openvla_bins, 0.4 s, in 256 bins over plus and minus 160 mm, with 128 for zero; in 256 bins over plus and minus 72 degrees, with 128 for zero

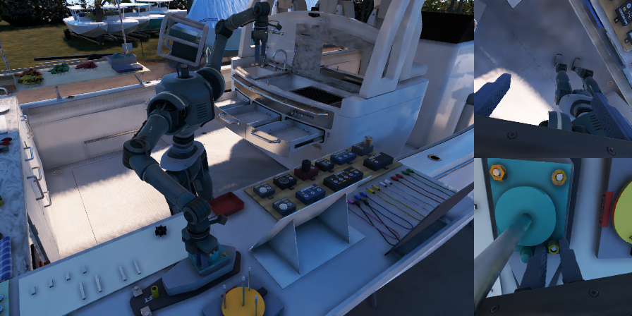R -112 329 967, 0 87 50, 77 32 -56, 18. L 116 -512 1525, 0 86 51, -31 48 -82, 110. Base. Camera 865, 0 -86 -51

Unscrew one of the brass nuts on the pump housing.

127 128 128 128 94 108 21 128 128 128 128 128 128 255 128 128 128
